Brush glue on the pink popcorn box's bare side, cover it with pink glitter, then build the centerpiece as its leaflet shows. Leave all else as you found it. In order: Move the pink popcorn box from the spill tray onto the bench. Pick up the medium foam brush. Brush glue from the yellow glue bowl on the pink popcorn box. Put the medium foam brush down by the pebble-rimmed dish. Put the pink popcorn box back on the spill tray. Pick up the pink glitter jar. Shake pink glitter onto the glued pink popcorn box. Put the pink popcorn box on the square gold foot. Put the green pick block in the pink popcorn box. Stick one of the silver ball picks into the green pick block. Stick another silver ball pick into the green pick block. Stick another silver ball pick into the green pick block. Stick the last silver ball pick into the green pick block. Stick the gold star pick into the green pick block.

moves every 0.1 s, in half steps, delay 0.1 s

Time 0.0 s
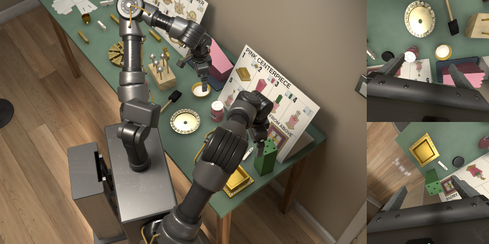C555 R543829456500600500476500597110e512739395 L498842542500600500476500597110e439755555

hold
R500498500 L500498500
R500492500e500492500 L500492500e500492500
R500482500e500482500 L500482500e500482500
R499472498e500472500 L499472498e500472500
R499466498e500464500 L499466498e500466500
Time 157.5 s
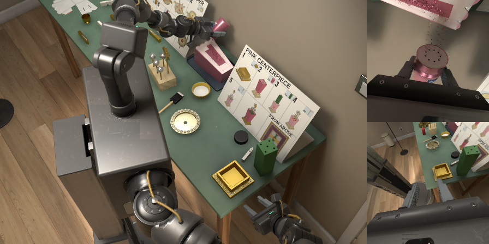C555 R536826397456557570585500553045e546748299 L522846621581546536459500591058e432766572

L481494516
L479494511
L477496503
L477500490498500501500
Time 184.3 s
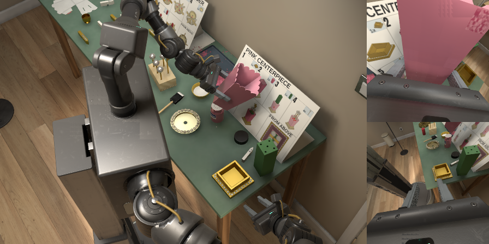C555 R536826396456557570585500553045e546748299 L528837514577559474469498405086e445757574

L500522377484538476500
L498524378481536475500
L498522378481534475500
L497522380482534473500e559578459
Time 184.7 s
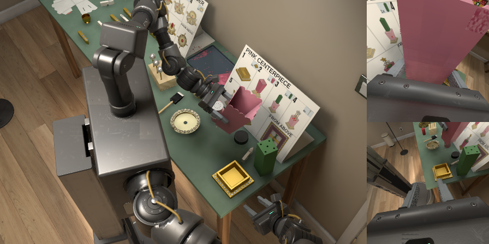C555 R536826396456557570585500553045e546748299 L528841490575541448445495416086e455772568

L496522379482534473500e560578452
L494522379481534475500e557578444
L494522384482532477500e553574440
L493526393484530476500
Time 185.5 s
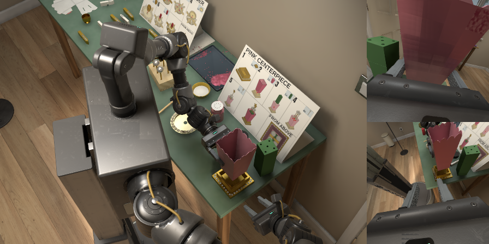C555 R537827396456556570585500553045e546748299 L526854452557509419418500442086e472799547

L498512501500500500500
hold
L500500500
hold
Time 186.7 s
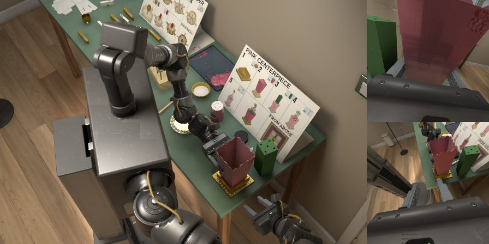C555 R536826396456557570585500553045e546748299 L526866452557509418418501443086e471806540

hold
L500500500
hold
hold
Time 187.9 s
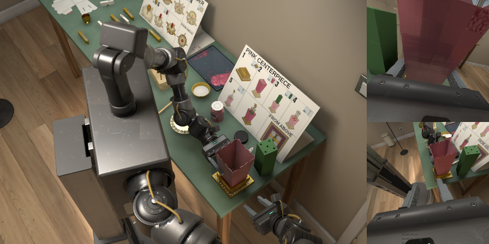C555 R536826396456557570585500553045e546748299 L526868452557508418418500443086e470808538

L500498500
hold
hold
hold
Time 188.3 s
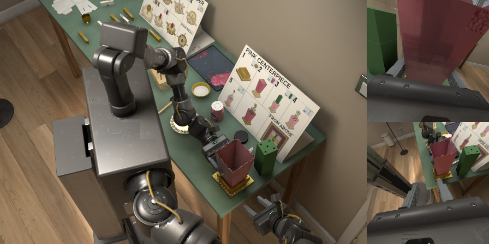C555 R536827396456556570585500553045e546748299 L526868452557509418418500443086e470808539

hold
L499500498
L499500498500500500522
hold
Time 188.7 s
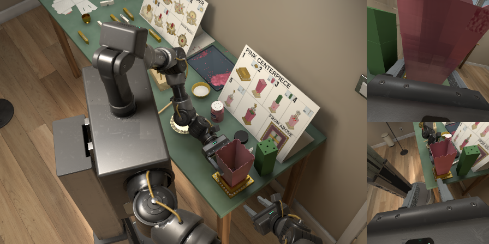C555 R536826396456557570585500553045e546748299 L526868452557509418418500443086e470808538

hold
hold
L500500500
hold
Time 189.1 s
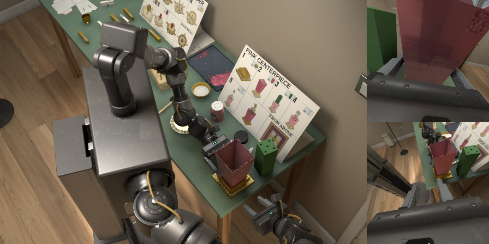C555 R536826396456556570585500553045e546748299 L526868452557509418418500443108e470808538

hold
hold
L484496524
L468490550503500501500
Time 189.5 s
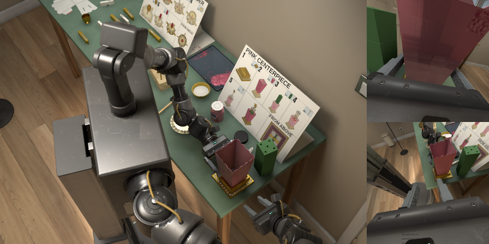C555 R536827396456556570585500553045e546748299 L525868453557509418418500443108e469807539

L461478574511500506500
L471464578521500515500
L496448571536502524500e498382591
L519438553547504531500e514364583
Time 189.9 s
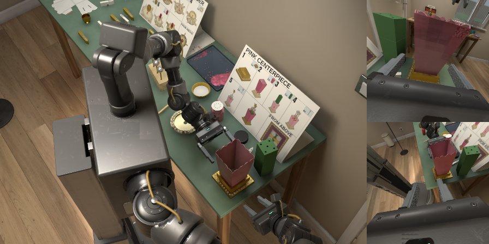C555 R536826397456557570585500553045e546748299 L520861468555526421418500443108e466791556

L531430539553508535500e532360563
L536428531555508536500e544372538
L548424522557510535500e574376513
L555424512557512535500e617374479
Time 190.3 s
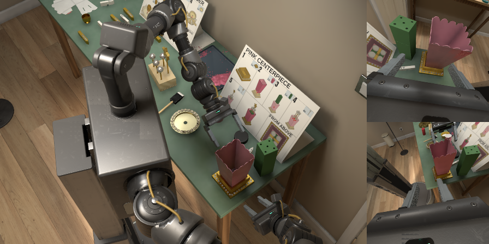C555 R536826396456556570585500553045e546748299 L527847474540565436415500447108e475765564

L565424506557512533500e651362441
L573428499558512532500
L576440486562510531500
L576450476562510531500
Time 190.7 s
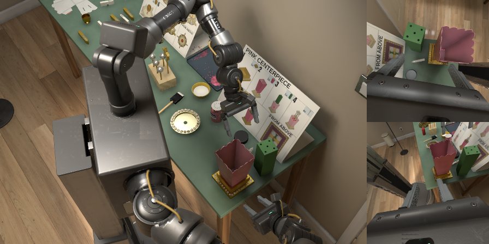C555 R536826397456557570585500553045e546748299 L540833474518592465411500454108e505738548

L575464466561508529500
L572476460556508527500
L558486462547506520500
L542488470534504514500
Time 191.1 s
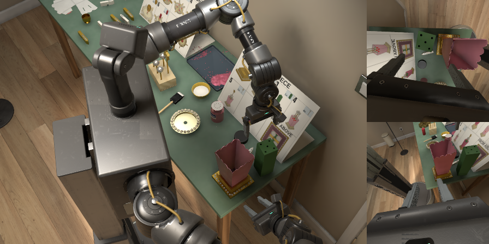C555 R536827396456556570585500553045e546748299 L554828467500600501409500460108e527726511

L522492485518502508500
L509496494
L501500502502502499500
hold
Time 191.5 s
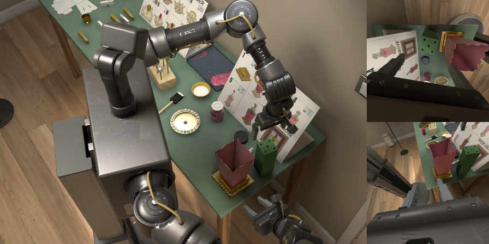C555 R536826396456556570585500553045e546748299 L557827465496600509408500460108e529725501

hold
L502522495500500500471
L504546494
L502560495
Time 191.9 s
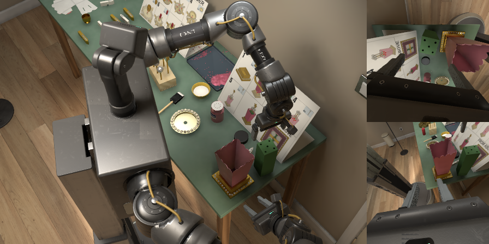C555 R536826396456556570585500553045e546748299 L557832465496600509408500461105e530728500

L502558495
L503558497502500499500
L503558497
L502556495
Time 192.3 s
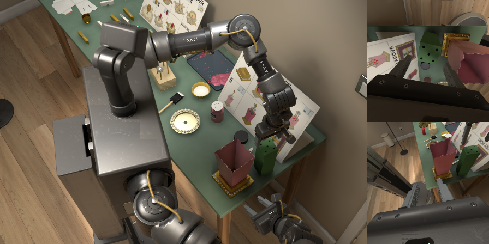C555 R536826397456557570585500553045e546748299 L558844464496599510408500461079e532738496

L501552497
L500548500
L498544501
L498528501
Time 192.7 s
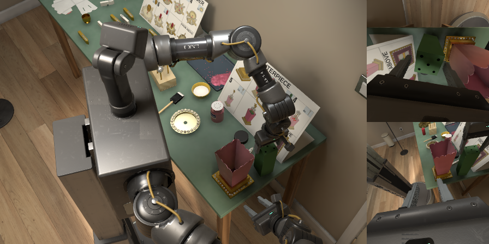C555 R536826396456557570585500553045e546748299 L558854464496599510408500461079e532746494

hold
hold
hold
L500500500500500500473
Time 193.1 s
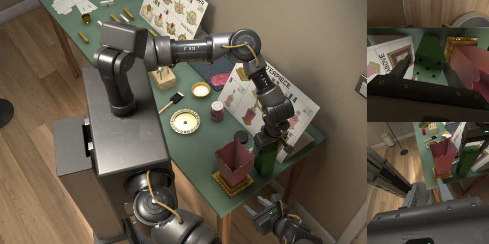C555 R536826396456556570585500553045e546748299 L558855464496599510408500461079e532747494

hold
hold
hold
hold
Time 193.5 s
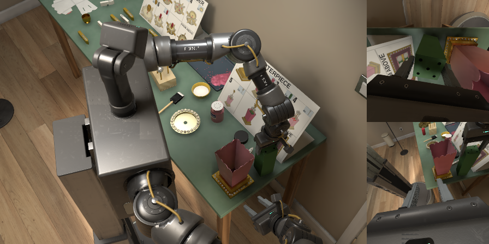C555 R536826396456556570585500553045e546748299 L558855464496599510408500461058e532747494

hold
hold
L500498500500500500493
L500498500500500500504
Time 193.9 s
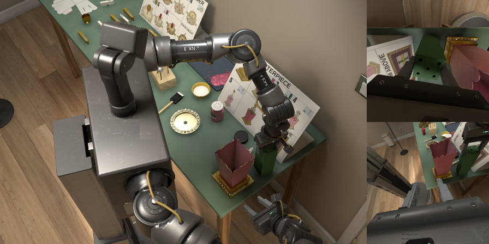C555 R536826396456556570585500553045e546748299 L558856464496599510408500461058e532747494

hold
hold
hold
hold
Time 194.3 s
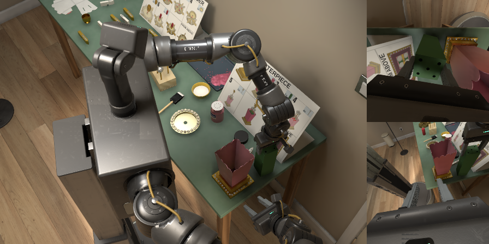C555 R536826396456556570585500553045e546748299 L558855464496599510408500461058e532747494

L500470500e501470502
L500438500
L501406502
L498390501
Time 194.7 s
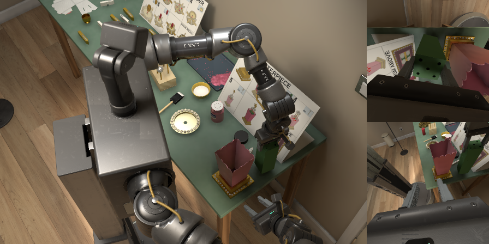C555 R537826396456556570585500553045e546748299 L558847464496599510408501461058e532741495

L500378500
L498378501
L498378501
L496378500
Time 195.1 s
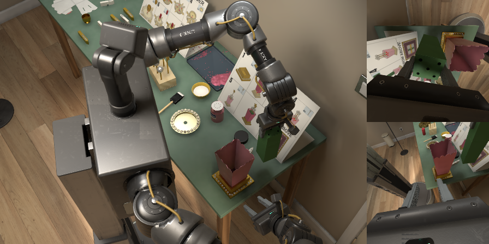C555 R536826396456556570585500553045e546748299 L558820464497599510408501461058e529720499

L482382492500496500500
L459394484500492500500
L427420475498486501500e473438513
L404452465499482503500
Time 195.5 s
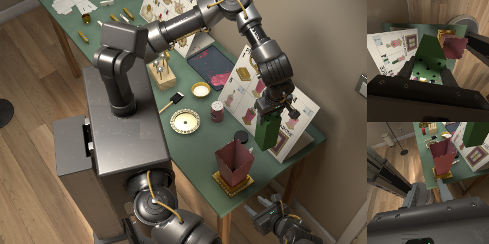C555 R536826396456556570585500553045e546748299 L553800462497599510409501458058e525707501

L393474459499482503500
L398486461501482502500
L416492467498484501500
L438494475498488501500
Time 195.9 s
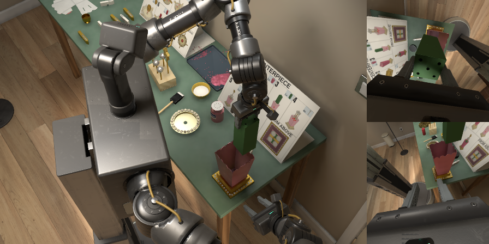C555 R536826396456556570585500553045e546748299 L530795453496600509416501446058e522701502

L464496486
hold
hold
hold
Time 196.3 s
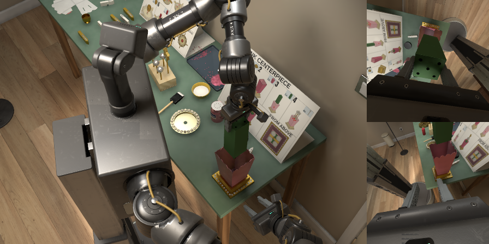C555 R536826396456557570585500553045e546748299 L526794452495600508418500443058e522701502

hold
L499532498501500502500
L498566496
L498598496e531570481
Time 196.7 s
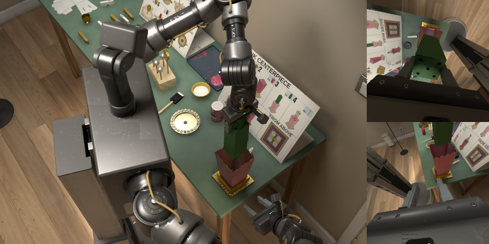C555 R536826396456557570585500553045e546748299 L526801451494599508418499443058e524706501

L502612499e530584479
L500622500e529596482
L498624501e524600486
L498618501
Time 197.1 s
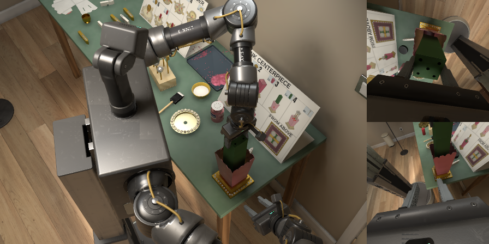C555 R537826396456556570585500553045e546748299 L526825451493599508418499443058e530724497

L498608501
L498588501
L500566500
L500552500
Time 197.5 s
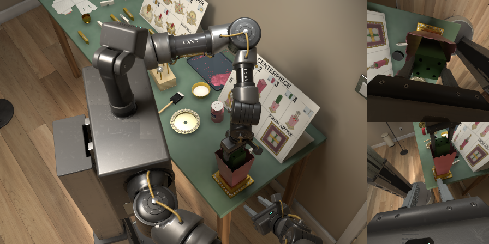C555 R536826396456557570585500553045e546748299 L526843451494599508418499443058e532738495

L498542501
L500524500
hold
L500500500
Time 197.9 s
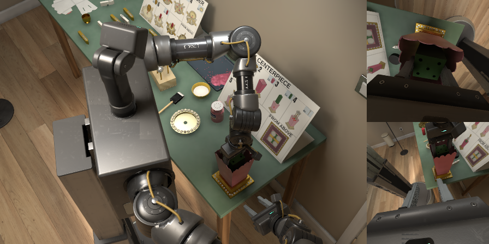C555 R536826396456557570585500553045e546748299 L526850451494599508418500443058e532745495

hold
hold
hold
hold
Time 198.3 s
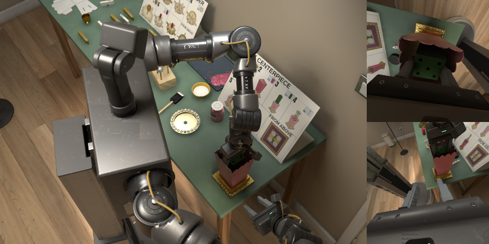C555 R536826396456556570585500553045e546748299 L526850451494599508418500443058e532745495

L500502500
L500504500
L500508500
L500508500
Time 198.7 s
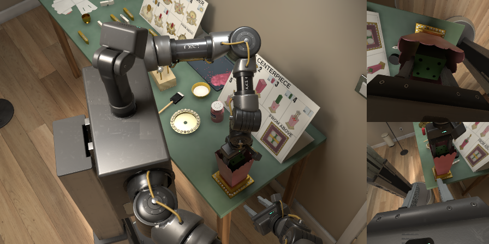C555 R536826396456556570585500553045e546748299 L526851451494599508418500443058e532746495

L500498500
hold
L501500502
hold
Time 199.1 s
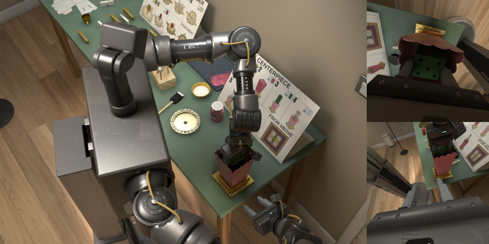C555 R536827396456556570585500553045e546748299 L526851451494599508418500443058e532746495

hold
hold
hold
hold
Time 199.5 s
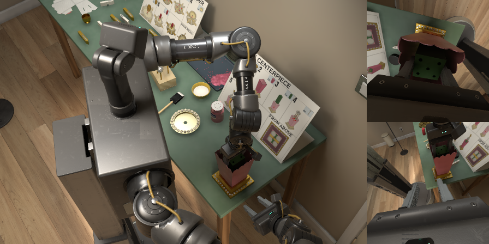C555 R536826396456556570585500553045e546748299 L526851451494599508418500443058e532746495

L500500500500500500510
L500500500500500500508
hold
hold
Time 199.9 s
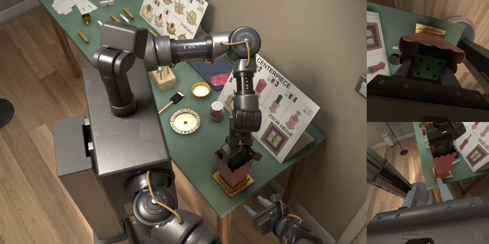C555 R536826396456556570585500553045e546748299 L526851451494599508418500443066e532746495

hold
hold
hold
hold
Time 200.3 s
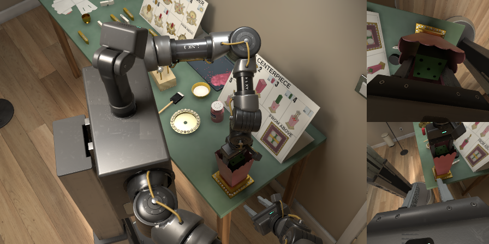C555 R536826396456556570585500553045e546748299 L526851451494599508418500443066e532746495

hold
L500472500
L500442500
L501418502
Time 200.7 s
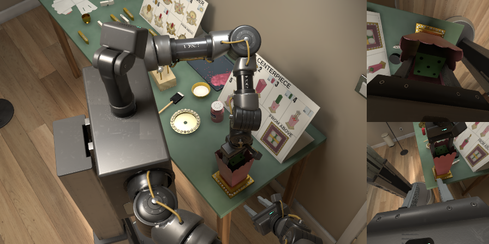C555 R536826396456556570585500553045e546748299 L526847451494599508418500443066e532745495

L498410501
L498420501
L500442500
L500468500500500500500
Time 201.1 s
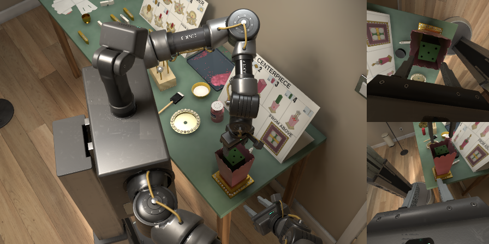C555 R536826396456556570585500553045e546748299 L526830451494600508418500443066e531729498

hold
hold
hold
B496500504
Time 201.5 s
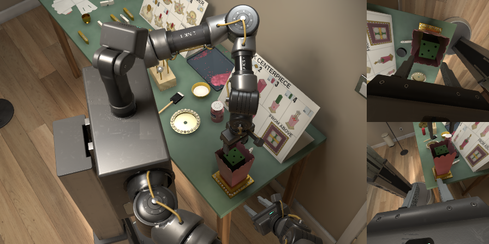C555 R536826396456556570585500553045e546748299 L526828451494600508418500443066e531728498

B484500514
B468499527
L490496502 B455498540
R484494502 B450498545
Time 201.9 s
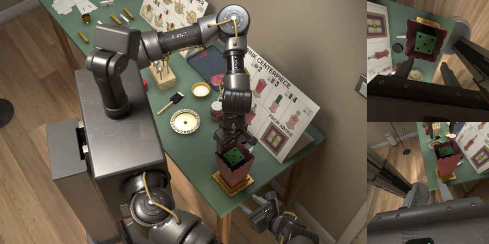C555 R530827399452556568582500558045e544748301 L517829453493599508421499439066e521728499

B453498541
B463499531
B478499518
L518506498
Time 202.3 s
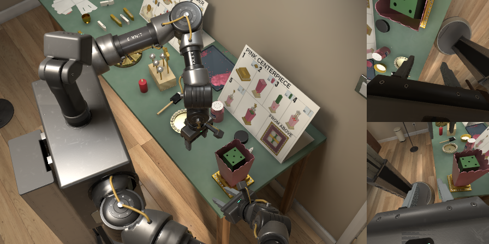C555 R510826404446557562575499566045e538748309 L491827457494600507428501431066e492728503

hold
hold
R496498501
hold
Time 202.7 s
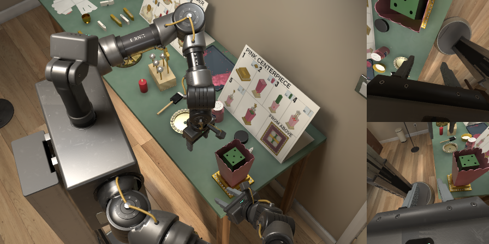C555 R513827405445556562575500566045e537748310 L493829457493599507428500431066e489728503

hold
hold
hold
hold
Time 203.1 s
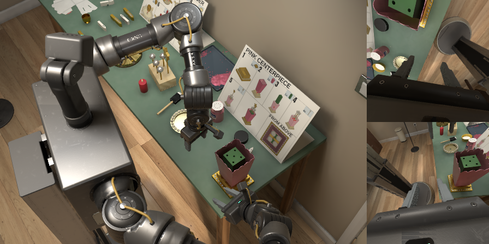C555 R512827404445556562575500566045e537748310 L492828456493600507428500431066e489728503

hold
E498501
E481512
E453530
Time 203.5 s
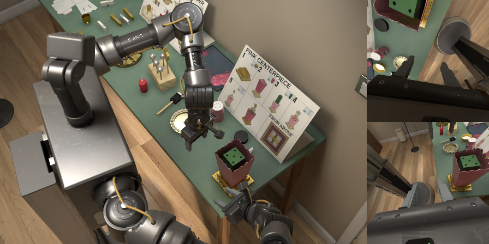C555 R511826404445557562575500566045e537748310 L492828457493600507428500431066e489728503

E425548
E413555
E423548
E451531
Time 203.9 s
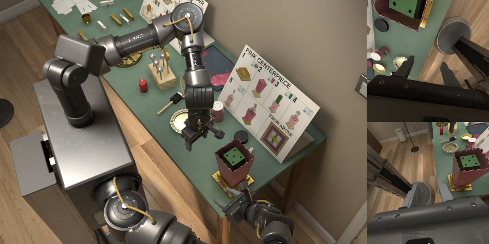C555 R512827404445556562575500566045e537748310 L492828457493600507428500431066e489728503

hold
hold
hold
hold
